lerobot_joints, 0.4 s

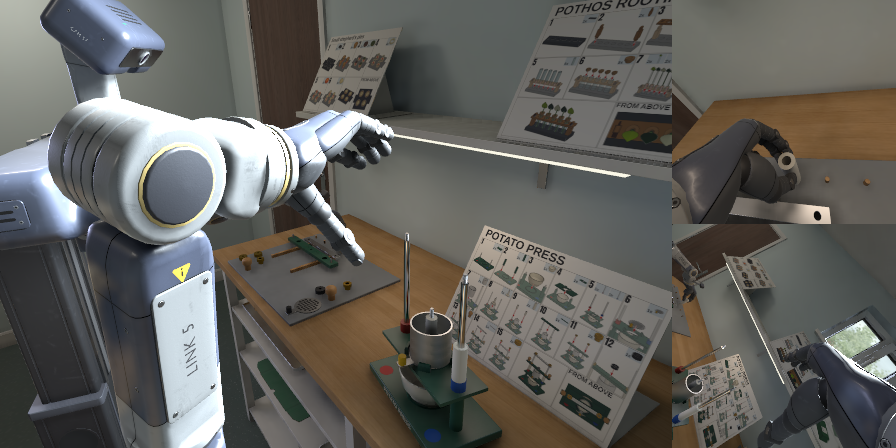R joints 81 70 -5 102 118 -102 -34, 321 -359 539, 67 23 -71, 36 73 58, 96, tips 15 -12 123, 21 106 124, 4 106 125, -13 107 122, -28 104 102. L joints 68 62 -69 36 80 -40 3, 571 609 73, 27 -31 -91, -76 -65 0, 18, tips 15 -30 124, 24 -64 125, 7 -62 125, -10 -40 61, -21 -40 56. Torso joints 708. Base. Camera 192 -739 675, 25 90 -37, 96 -28 -6
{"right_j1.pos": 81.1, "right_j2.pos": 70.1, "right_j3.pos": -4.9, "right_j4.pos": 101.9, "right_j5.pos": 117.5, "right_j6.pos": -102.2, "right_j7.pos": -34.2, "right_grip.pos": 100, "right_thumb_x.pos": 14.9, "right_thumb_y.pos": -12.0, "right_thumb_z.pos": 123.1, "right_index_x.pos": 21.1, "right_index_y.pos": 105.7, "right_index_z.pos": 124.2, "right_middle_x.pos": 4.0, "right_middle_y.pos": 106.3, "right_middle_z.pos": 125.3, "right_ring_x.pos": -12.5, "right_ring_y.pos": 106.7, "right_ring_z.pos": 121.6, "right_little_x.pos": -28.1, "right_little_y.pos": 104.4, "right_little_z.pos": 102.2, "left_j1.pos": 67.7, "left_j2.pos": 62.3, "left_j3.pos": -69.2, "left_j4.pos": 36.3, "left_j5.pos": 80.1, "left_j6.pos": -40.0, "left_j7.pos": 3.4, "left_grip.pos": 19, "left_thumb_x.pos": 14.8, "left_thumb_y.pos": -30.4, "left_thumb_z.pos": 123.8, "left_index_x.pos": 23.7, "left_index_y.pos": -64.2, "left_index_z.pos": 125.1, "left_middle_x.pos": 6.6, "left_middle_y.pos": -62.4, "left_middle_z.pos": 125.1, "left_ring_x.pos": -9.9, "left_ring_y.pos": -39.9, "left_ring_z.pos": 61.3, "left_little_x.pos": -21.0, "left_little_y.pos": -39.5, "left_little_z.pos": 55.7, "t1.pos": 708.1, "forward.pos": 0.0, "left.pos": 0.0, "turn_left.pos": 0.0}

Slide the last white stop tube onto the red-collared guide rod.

{"right_j1.pos": 81.0, "right_j2.pos": 70.2, "right_j3.pos": -4.9, "right_j4.pos": 101.9, "right_j5.pos": 117.5, "right_j6.pos": -102.2, "right_j7.pos": -34.2, "right_grip.pos": 100, "right_thumb_x.pos": 14.9, "right_thumb_y.pos": -12.0, "right_thumb_z.pos": 123.1, "right_index_x.pos": 21.1, "right_index_y.pos": 105.6, "right_index_z.pos": 124.3, "right_middle_x.pos": 3.9, "right_middle_y.pos": 106.3, "right_middle_z.pos": 125.3, "right_ring_x.pos": -12.6, "right_ring_y.pos": 106.7, "right_ring_z.pos": 121.6, "right_little_x.pos": -28.1, "right_little_y.pos": 104.3, "right_little_z.pos": 102.2, "left_j1.pos": 69.6, "left_j2.pos": 64.8, "left_j3.pos": -72.0, "left_j4.pos": 39.9, "left_j5.pos": 80.4, "left_j6.pos": -41.5, "left_j7.pos": 7.5, "left_grip.pos": 3, "left_thumb_x.pos": 15.9, "left_thumb_y.pos": -38.4, "left_thumb_z.pos": 121.8, "left_index_x.pos": 23.4, "left_index_y.pos": -59.1, "left_index_z.pos": 124.1, "left_middle_x.pos": 6.6, "left_middle_y.pos": -58.4, "left_middle_z.pos": 124.1, "left_ring_x.pos": -9.9, "left_ring_y.pos": -40.8, "left_ring_z.pos": 57.6, "left_little_x.pos": -21.2, "left_little_y.pos": -40.6, "left_little_z.pos": 53.0, "t1.pos": 707.7, "forward.pos": -0.1, "left.pos": 0.0, "turn_left.pos": 0.0}
